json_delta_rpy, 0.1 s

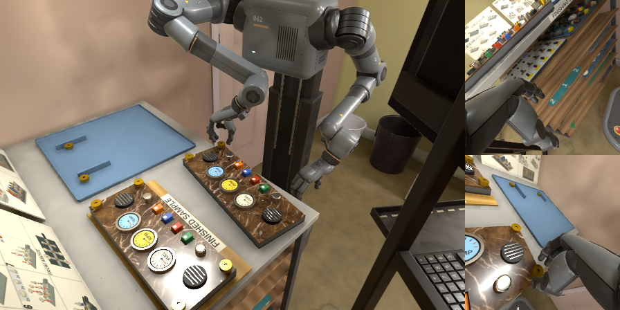R 370 -37 945, 0 0 -100, 24 -97 0, 34, tips 17 22 123, 26 72 124, 6 71 124, -13 40 66. L 252 251 782, 0 0 -100, -87 50 0, 80, tips 17 2 123, 28 -94 124, 6 -95 125, -17 -96 121. Base. Camera 1061 502 1533, -65 -46 -60, -59 81 1

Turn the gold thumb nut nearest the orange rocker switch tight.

{"left": {"grip": 0.84}}
